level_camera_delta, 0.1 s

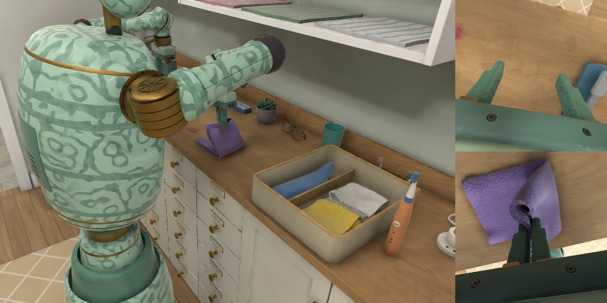R -2 515 1087, 8 99 -11, 62 -13 -77, 4. L -236 433 1359, 0 100 -1, -58 1 82, 70. Base. Camera 600, 2 49 87, 100 -3 0

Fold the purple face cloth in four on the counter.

R490510513497499497496 L500500500500500500500
